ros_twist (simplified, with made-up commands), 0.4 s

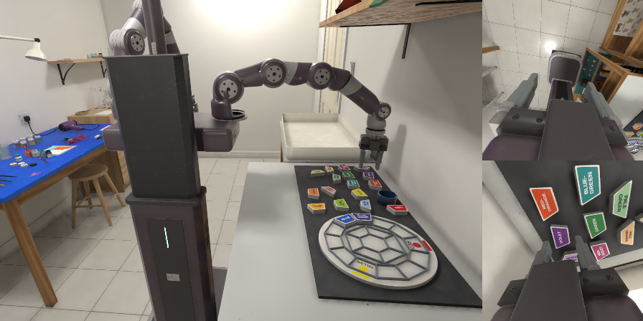R 149 -733 885, -1 2 -100, 17 99 2, 49. L 343 71 1023, 0 0 -100, 0 -100 0, 94. Base. Camera -909 -353 1342, 92 12 -38, 11 -99 -4

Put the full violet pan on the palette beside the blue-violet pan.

right_twist: {linear: {x: 0.004, y: -0.001, z: -0.008}, angular: {x: 0.00, y: 0.00, z: -0.02}}
right_gripper: {position: 0.049}
left_twist: {linear: {x: 0.000, y: 0.000, z: 0.000}, angular: {x: 0.00, y: 0.00, z: 0.00}}
left_gripper: {position: 0.094}
cmd_vel: {linear: {x: 0.000, y: 0.000}, angular: {z: 0.000}}
